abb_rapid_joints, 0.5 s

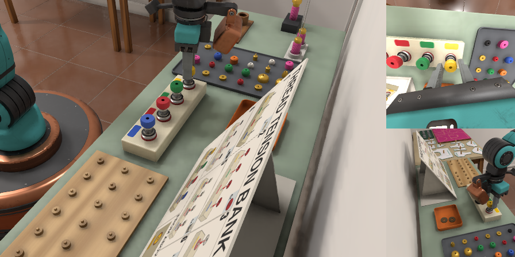R joints -27 2 106 0 72 -10, 596 271 84, 0 0 -100, -60 80 0, 37. Camera 1079 -226 536, -50 54 -68, 72 70 2
MoveAbsJ [-27.0,1.5,106.1,-0.2,72.4,-9.8], vmax, fine, tool0;
g_MoveTo 36.9;

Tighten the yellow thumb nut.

MoveAbsJ [-27.0,1.5,106.1,-0.3,72.4,-77.7], vmax, fine, tool0;
